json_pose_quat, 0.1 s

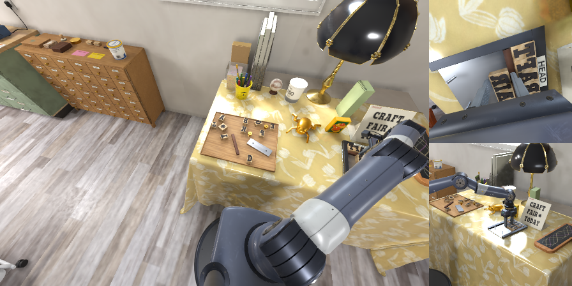R 579 -442 37, 1 0 -100, 99 -11 1, 46. Base. Camera 10 170 751, 54 15 -83, 26 -96 0
{"arm": {"position": [0.579, -0.442, 0.037], "rotation": [0.002, 0.744, 0.668, 0.005], "gripper": 0.046}, "base": [0.000, 0.000, 0.000]}

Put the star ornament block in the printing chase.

{"arm": {"position": [0.579, -0.441, 0.043], "gripper": 0.056}}
